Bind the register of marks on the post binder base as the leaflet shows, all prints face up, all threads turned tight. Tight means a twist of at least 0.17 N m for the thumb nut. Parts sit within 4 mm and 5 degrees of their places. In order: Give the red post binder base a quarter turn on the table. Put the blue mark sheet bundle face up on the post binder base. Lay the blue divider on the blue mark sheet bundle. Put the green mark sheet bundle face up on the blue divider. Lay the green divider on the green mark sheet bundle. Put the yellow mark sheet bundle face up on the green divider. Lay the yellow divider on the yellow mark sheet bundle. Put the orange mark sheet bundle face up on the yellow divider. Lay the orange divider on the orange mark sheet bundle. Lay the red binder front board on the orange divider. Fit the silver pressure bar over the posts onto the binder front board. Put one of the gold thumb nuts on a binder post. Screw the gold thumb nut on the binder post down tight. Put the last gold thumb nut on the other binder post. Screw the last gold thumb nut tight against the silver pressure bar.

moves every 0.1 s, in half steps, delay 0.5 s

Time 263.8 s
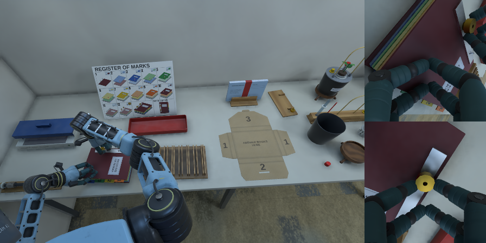C554 R400706364508600504458500591019t518483630i519518630m481507627r481493627e463649325 L390709334548573549551431552000t519509631i519497626m481498626r481511631e366680231

R502448500t500498501i500502501m500510503r500491503 L503474496
R511440494500478500500m500506502r500494502 L499446496
R526438485500440500500m500504501 L491424492t500498499r500497499
R548448473500404500500 L477416481t500486493i500516491m500516490r500480489
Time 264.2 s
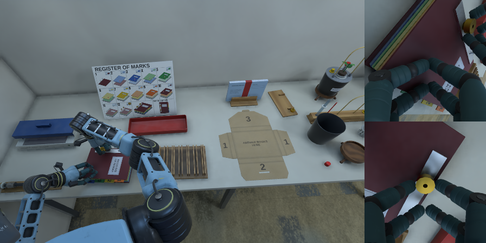C554 R400706363508600504457500590027t518479630i519522630m481512627r481488627e463649325 L390709334548573549551431552000t519509631i519497626m481498626r481511631e366680231

R567462465500384500500 L459420469t500501501i500495502m500496502r500501501e472492496
R580476457498374500500r500499500 L445426462500502500500i500494503e468492489
R587486455498372498500 L434430456t500503502e464490486
R574492460498392498500 L430432455t500500501m500498501r500500501
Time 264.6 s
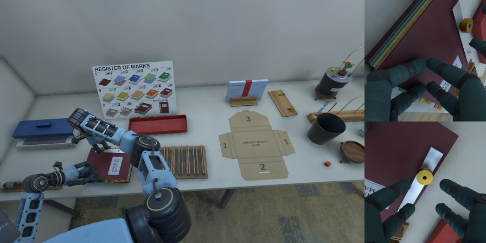C554 R400698363507600505452499588035t519475631i519526631m481523631r481476631e466648327 L389705334548573549551431552000t519508630i519492628m481493629r481509630e365679231

R548496473498430498500 L428434452i500500501m500501501
L439446461t500498500r500498500
L461466473t500492496i500511495m500511495r500488494
Lt500480487i500529481m500529481r500471480
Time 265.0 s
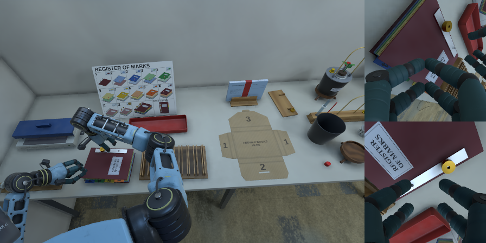C554 R411692358502600509410499543034t518475631i519525631m481525631r481475631e484649330 L383692329548573549551431552002t519508631i519490630m481491630r481508630e360678229

L495494495t500472478i500540466m500539465r500461464
Lt500478484i500533475m500533473r500467473
Lt500485490i500525483m500525482r500475482
Lt500491495i500516490m500517489r500483489
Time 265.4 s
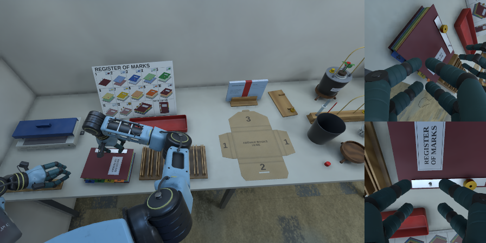C554 R418691355500600509400499505034t518475631i519525631m481525631r481475631e491649330 L372682322548573549551431552002t519507631i519489631m481491631r481507631e354676226

R500500498 Lt500505503i500495503m500497502r500504503
Lt500505503m500496502r500505503 B499499500
Lt500505502i500495502m500496502 B498495501
Lt500502501i500499501m500498501 B495490502
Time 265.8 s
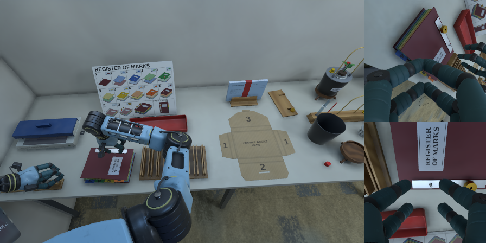C554 R418691355500600509400500505034t518475631i519525631m481525631r481475631e491649330 L371681321548573549551431552000t519502628i519493628m481494629r481503629e353675226

Lt500499500i500501500m500500501r500501500 B492484503
Lt500502500m500502500r500499500 B489478504
Li500502500m500503500 B487473505
Lt500502500i500503500m500504500r500498500 B484468505
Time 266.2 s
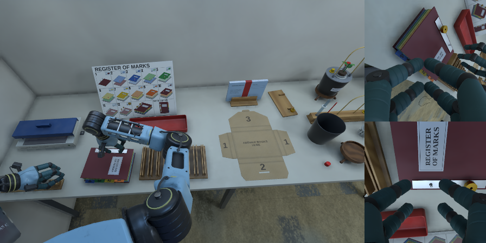C554 R419691355500600509400500505034t518475631i519525631m481525631r481475631e492649331 L371681321549573549551431552002t519507631i519489631m481490631r481507631e354675226

Lt500501500r500498500 B482464506
Lt500494498i500507497m500508496r500491496 B480459507
Lt500482490i500525484m500526483r500473482 B478455508
Lt500472481i500537469m500538467r500461466 B476450509
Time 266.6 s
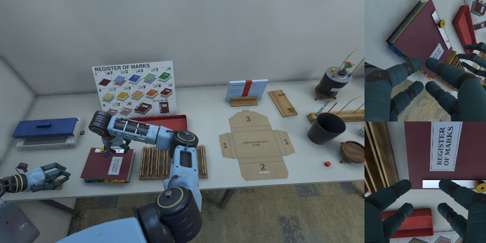C554 R427691355500600509400500503034t518475631i519525631m481525631r481475631e501649332 L380681320548573549550431552003t519509631i519490631m481491631r481507631e364676226

Li500535469m500537466r500462465 B474447509
Lt500481488i500528479m500530476r500469475 B472444510
Lt500488492i500520486m500522484r500476483 B471441510
Lt500494496i500511493m500514491r500485490 B470438511
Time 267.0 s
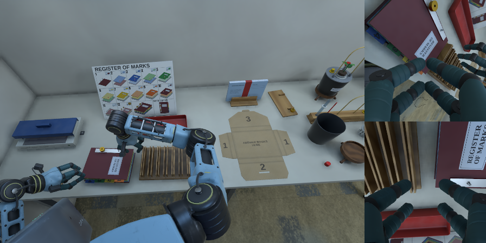C554 R443691355500600509400500501034t518475631i519525631m481525631r481475631e517649334 L397681320547572550549431553000t519506630i519495629m481494630r481505631e383675225

Lt500500499i500502498m500504496r500495496 B469436511
Lt500504502i500495501m500498500r500501500 B468435511
Lr500501500 B468433512
B467432512
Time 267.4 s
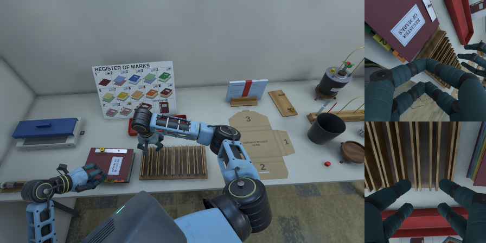C554 R466691357500600509400500498034t518475631i519525631m481525631r481475631e541649337 L421681320545573552548431555000t519505629i519495628m481495629r481504630e409675225

Lt500489494i500516491m500517490r500484489 B467432512
Lt500477485i500532477m500532475r500469474 B467433512
Lt500473480i500537468m500537465r500464464 B467433512
Lt500480486i500529477m500530474r500470474 B468434511
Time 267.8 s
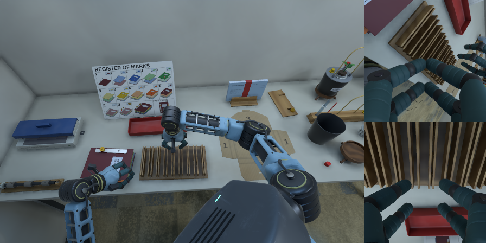C554 R493691359499600509400500495034t518475631i519525631m481525631r481475631e568649342 L448681321544573553546431556000t519509630i519492629m481492629r481506630e440675225

Lt500486492i500521485m500523483r500478483 B469436511
Lt500493496i500513492m500514490r500486490 B470438511
Lt500499499i500504497m500505496r500495496 B470440511
Lt500505502i500494502m500496502r500504502 B472443510
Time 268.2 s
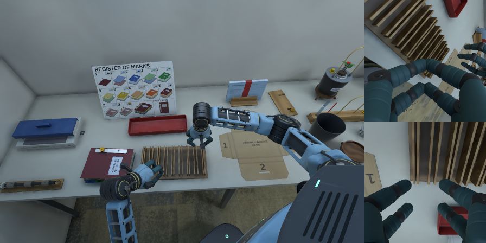C554 R520691363499600508400500491034t518475631i519525631m481525631r481475631e595649348 L477681323542573555544431558000t519505627i519496627m481494628r481504627e472675227

Lt500505502i500493502m500496502r500505502 B474446509
Li500494502r500504502 B476450509
Lt500490495i500514492m500516491r500484491 B477454508
Lt500477486i500532478m500532477r500468476 B479458507
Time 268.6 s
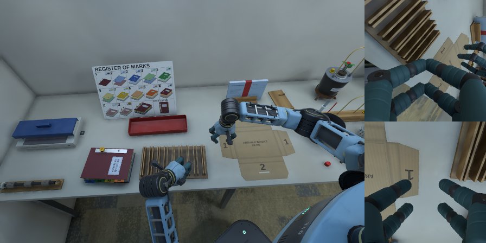C554 R545691367499600508401500488034t518475631i519525631m481525631r481475631e621649355 L504681326540573556542431559000t519507628i519495627m481493627r481504627e502675230

Lt500472480i500538468m500537467r500463466 B481462506
Lt500478485i500530475m500532472r500468471 B484467506
Lt500484490i500523483m500525481r500475480 B486472505
Lt500490494i500515490m500518488r500482487 B489477504
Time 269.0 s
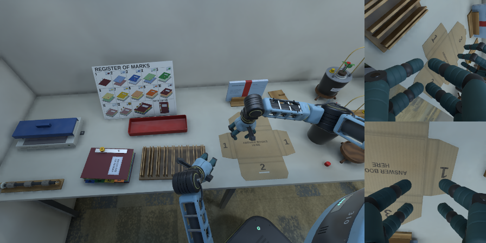C554 R566691371498600508401500486034t518475631i519525631m481525631r481475631e642649361 L525681329538573557541431560001t519509629i519492627m481492628r481506628e526675233

Lt500496498i500507496m500509494r500490494 B491483503
Lt500502501i500498501m500501500r500499500 B494489502
Lt500506503i500492504m500495503r500505503 B497494501
hold
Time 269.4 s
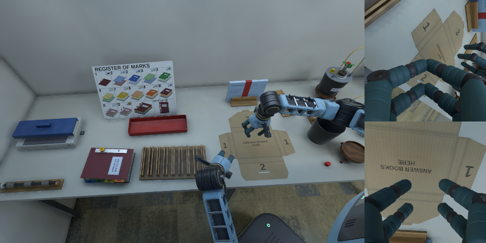C554 R580691374498600508401500484034t518475631i519525631m481525631r481475631e655649365 L540681331537573558540431561000t519506627i519496625m481495626r481504626e542675235

Lt500497499i500503499m500504498r500495498
Lt500482490i500524485m500524484r500476483
Lt500472481i500537469m500537468r500463467
Lt500476483m500535469r500465468
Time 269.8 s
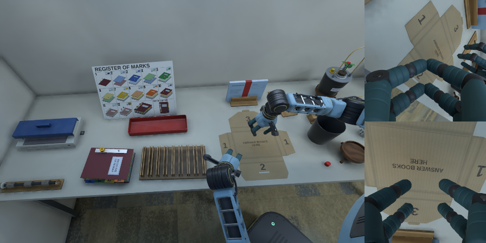C554 R585691375498600508401500483034t518475631i519525631m481525631r481475631e661649367 L545681332537573558539431561000t519509628i519494627m481492627r481506628e548675236

Lt500482488i500526479m500529477r500472477
Lt500488493i500519487m500522485r500479485
Lt500494497i500511493m500514492r500487492
Lt500499500i500502498m500505497r500495497
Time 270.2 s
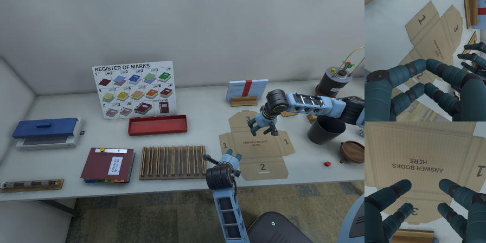C554 R584691375498600508401500483034t518475631i519525631m481525631r481475631e661649367 L545681332537573558539431561000t519506627i519496626m481494626r481504626e548675236

Lt500506503i500492503m500496502r500504502
Lt500506503i500492504m500495503r500504503
Li500493503
Lt500490495i500514493m500516492r500485492
Lt500476486i500532477m500533476r500468475
Lt500471480i500538467m500538466r500463465
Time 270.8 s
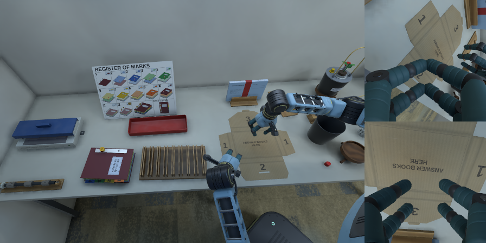C554 R584691375498600508401500483034t518475631i519525631m481525631r481475631e661649367 L545681332537573558539431561000t519508628i519494626m481493627r481505627e548675236

Lt500478485i500531474m500533471r500467470
Lt500484490i500524483m500527479r500474479
Lt500490494i500516489m500519486r500481486
Lt500496498i500508496m500511493r500489493
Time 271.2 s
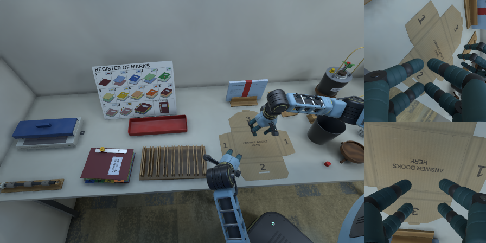C554 R584691375498600508401500483034t518475631i519525631m481525631r481475631e661649367 L545681332537573558539431561000t519506627i519496626m481494627r481504627e548675236

Lt500502501i500499501m500502499r500498499
Lt500506503i500491504m500495503r500505503
Lt500506503
Lt500503502i500495502m500499501r500501501
Lt500487493i500518489m500520488r500481488
Lt500474484i500535474m500535473r500465472
Lt500472481i500537469m500536468r500464467
Lt500480487i500528478m500531474r500469474
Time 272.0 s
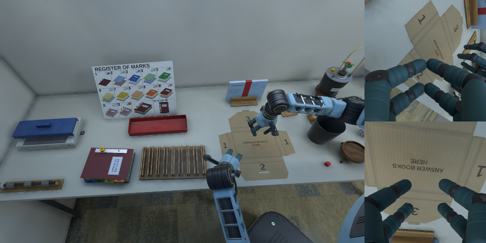C554 R584691375498600508401500483034t518475631i519525631m481525631r481475631e661649367 L545681332537573558539431561004t519511629i519491628m481491628r481507628e548675236

Lt500485491i500520486m500524482r500476482
Lt500491495i500512492m500516489r500484489
Lt500497499i500504498m500508495r500493495
Lt500504502i500495503m500499501r500501501
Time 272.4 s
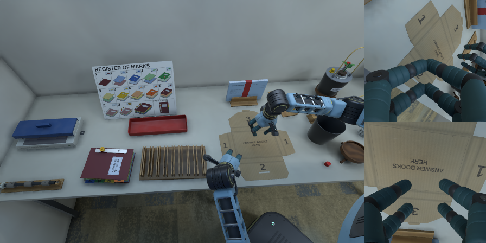C554 R584691375498600508401500483034t518475631i519525631m481525631r481475631e661649367 L545681332537573558539431561000t519506627i519496625m481494627r481504627e548675236

Lt500506503i500491504m500495502r500505502
Lm500496502r500504502
Lt500495498i500507497m500508496r500492496
Lt500480489i500527482m500527482r500473481
Lt500471480i500539467m500538467r500462466
Lt500477484i500532473m500534470r500466469
R509498504 Lt500483489i500524482m500527479r500473478
R539500529 Lt500489493i500516489m500520486r500480486
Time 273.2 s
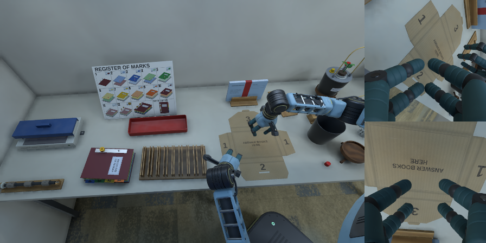C554 R584691375498600508401500483034t518475631i519525631m481525631r481475631e661649367 L545681332537573558539431561006t519512630i519489628m481490628r481508628e548675236

R572500556 Lt500495497i500508495m500512493r500488493
R598500578 Lt500501501i500499501m500503499r500497499
R609498586 Lt500506503i500491504m500495503r500505503
R612500589 Lt500506503i500491504
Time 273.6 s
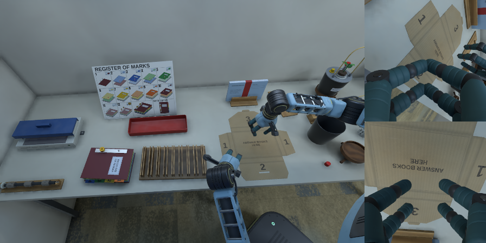C554 R584691375498600508401500483034t518475631i519525631m481525631r481475631e661649367 L545681332537573558539431561000t519506627i519497625m481494626r481504626e548675236

R610500588 Li500493503m500497502
R610500588 Lt500488494i500516491m500518490r500483490
R610498588 Lt500475485i500534476m500534474r500467474
R610498588 Lt500471480i500538468m500537466r500463466
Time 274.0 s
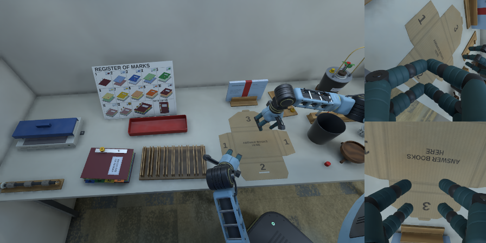C554 R597691386498600508401499483034t518475631i519525631m481525631r481475631e673647369 L545681332537573558539431561000t519509628i519494626m481492627r481505627e548675236

R611498586 Lt500479486i500529477m500532473r500468472
R611498586 Lt500485491i500521485m500525481r500475481
R611500586 Lt500491496i500513492m500517489r500483489
R609502586 Lt500497499i500505497m500509495r500491495
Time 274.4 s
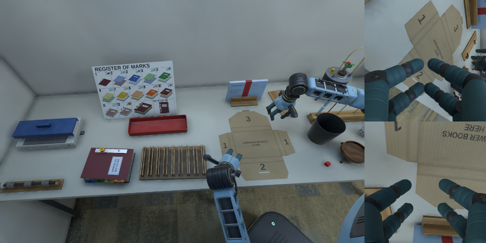C554 R615692401498600508401499483034t518475631i519525631m481525631r481475631e687642369 L545681332537573558539431561000t519506627i519496625m481494627r481504627e548675236

R604512581 Lt500503502i500496502m500499500r500501500
R584532567 Lt500506503i500491504m500495502r500505502
R564558548 Lm500496502r500504502
R537582526 Lt500496498i500505498m500507497r500493497
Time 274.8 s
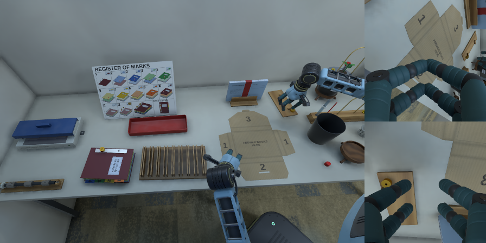C554 R633692416498600508401499483034t518475631i519525631m481525631r481475631e697638367 L545681332537573558539431561000t519506627i519496625m481494627r481504627e548675236

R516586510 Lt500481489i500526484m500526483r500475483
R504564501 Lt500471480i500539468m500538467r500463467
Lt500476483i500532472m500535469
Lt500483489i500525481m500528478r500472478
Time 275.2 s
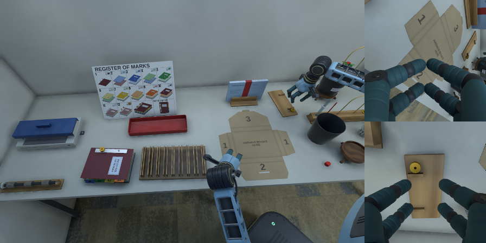C554 R647696428498600508401499483034t518475631i519525631m481525631r481475631e699636367 L545681332537573558539431561005t519511630i519490628m481490628r481508628e548675236

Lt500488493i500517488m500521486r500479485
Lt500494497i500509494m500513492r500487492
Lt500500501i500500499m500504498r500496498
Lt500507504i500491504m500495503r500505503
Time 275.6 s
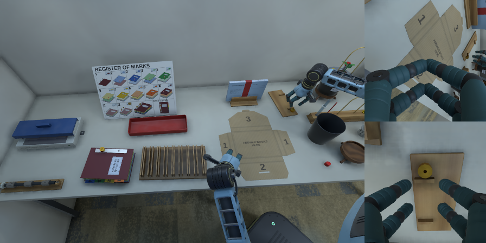C554 R650708430498600508401500483034t518475631i519525631m481525631r481475631e698640366 L545681332537573558539431561000t519506627i519497625m481495626r481504626e548675236

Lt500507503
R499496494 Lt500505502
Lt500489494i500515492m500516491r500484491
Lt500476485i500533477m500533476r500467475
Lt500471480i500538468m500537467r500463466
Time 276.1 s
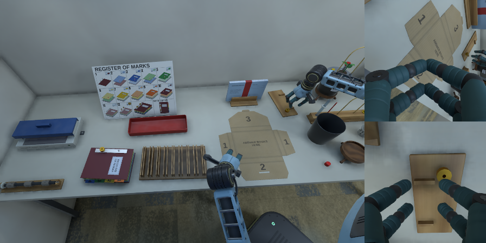C554 R650708430498600508401500483034t518475631i519525631m481525631r481475631e698640366 L545681332537573558539431561000t519507628i519495625m481493627r481505627e548675236

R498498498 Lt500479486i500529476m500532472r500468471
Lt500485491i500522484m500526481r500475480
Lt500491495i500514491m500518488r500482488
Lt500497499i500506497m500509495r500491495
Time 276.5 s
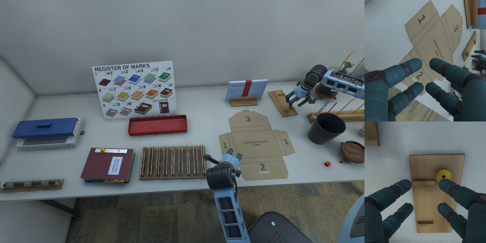C554 R649708430498600508401500483034t518475631i519525631m481525631r481475631e698640366 L545681332537573558539431561000t519507628i519494626m481493627r481505627e548675236

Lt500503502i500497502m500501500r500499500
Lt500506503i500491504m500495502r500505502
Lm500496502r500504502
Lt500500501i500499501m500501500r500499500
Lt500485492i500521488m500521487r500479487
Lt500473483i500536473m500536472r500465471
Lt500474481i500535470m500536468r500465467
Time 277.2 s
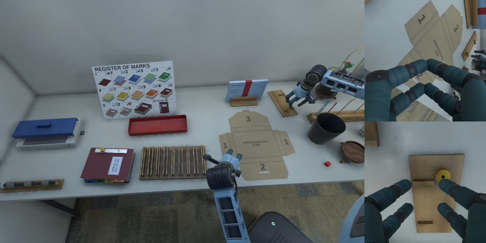C554 R649708430498600508401500483034t518475631i519525631m481525631r481475631e698640366 L545681332537573558539431561000t519508628i519495626m481493627r481505627e548675236

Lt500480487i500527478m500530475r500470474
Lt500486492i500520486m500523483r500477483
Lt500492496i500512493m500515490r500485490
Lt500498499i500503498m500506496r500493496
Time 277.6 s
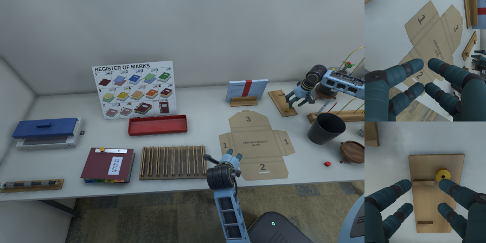C554 R649708430498600508401500483034t518475631i519525631m481525631r481475631e698640366 L545681332537573558539431561000t519506628i519496626m481494627r481504627e548675236

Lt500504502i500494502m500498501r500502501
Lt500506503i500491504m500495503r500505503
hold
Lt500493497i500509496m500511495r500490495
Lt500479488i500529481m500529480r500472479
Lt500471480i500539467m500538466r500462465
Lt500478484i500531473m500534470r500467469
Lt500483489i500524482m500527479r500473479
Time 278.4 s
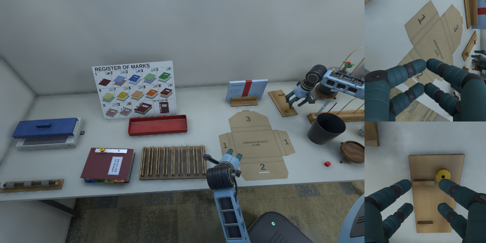C554 R649708430498600508401500483034t518475631i519525631m481525631r481475631e698640366 L545681332537573558539431561004t519511629i519491627m481491628r481507628e548675236

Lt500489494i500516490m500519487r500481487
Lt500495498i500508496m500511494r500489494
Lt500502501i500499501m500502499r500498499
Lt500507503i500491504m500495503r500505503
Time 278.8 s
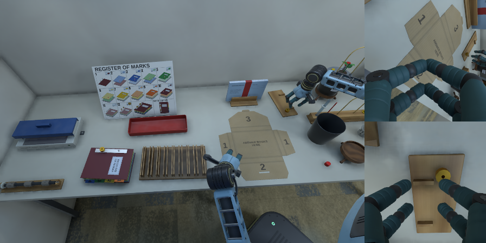C554 R649708430498600508401500483034t518475631i519525631m481525631r481475631e698640366 L545681332537573558539431561000t519507628i519496625m481493627r481505627e548675236

R494498499500504500500
R482498498500514500500 Lt500499499i500501499m500504498r500496498
R469498500500522500500 Lt500483490i500522485m500524484r500476484
R463498501500528498500e465506511 Lt500472481i500537470m500537468r500463468
R467498501500524498500 Lt500476483i500532472m500535468r500465468
R480498500500516500500 Lt500483489i500524481m500529477r500472476
Lt500488494i500517489m500522485r500479485
Lt500494498i500509495m500514492r500487492
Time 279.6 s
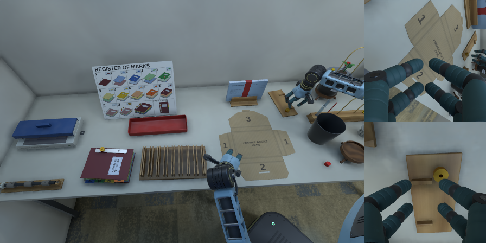C554 R647708430499600508401500489034t518475631i519525631m481525631r481475631e696641366 L545681332537573558539431561000t519507627i519495626m481493627r481505627e548675236

Lt500500501i500501500m500505498r500496498
Lt500506503i500491504m500496502r500504502
Lt500506503i500491504m500495503r500504503
Lm500496502
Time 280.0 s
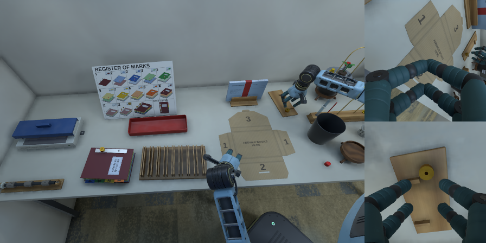C554 R643708430500600508400500500034t518475631i519525631m481525631r481475631e692641368 L545681332537573558539431561000t519506626i519497624m481494626r481504626e548675236

Lt500499500i500500501m500502500r500499500
Lt500484492i500521489m500522488r500479487
R499502496 Lt500473483i500536474m500536472r500464471
R499514496 Lt500473481i500537469m500537467r500463466
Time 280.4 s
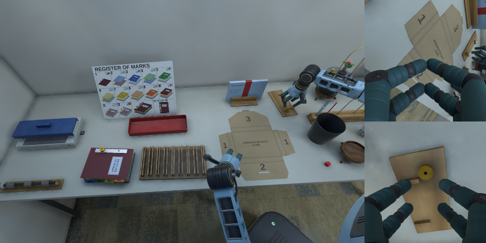C554 R643708430500600508400500500034t518475631i519525631m481525631r481475631e692641368 L545681332537573558539431561004t519511629i519491627m481491628r481507628e548675236

R499526494502502498500 Lt500480487i500528478m500531474r500469474
R499534494 Lt500486492i500521486m500524482r500476482
R500534492 Lt500492496i500513492m500516489r500484489
R499530494500500500500 Lt500498500i500504498m500508496r500492496
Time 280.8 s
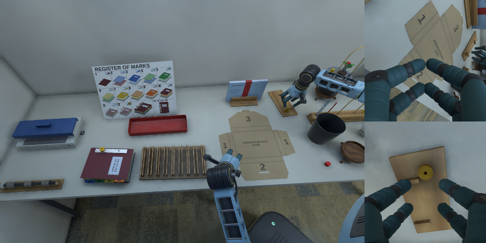C554 R643708430500600508400500500034t518475631i519525631m481525631r481475631e692641368 L545681332537573558539431561000t519506627i519496625m481494627r481504627e548675236

R499524496 Lt500504503i500495503m500498501r500502501
Lt500506502i500492503m500495502r500505502
Li500493503m500496502
R501500496 Lt500493496i500509495m500511494r500490494
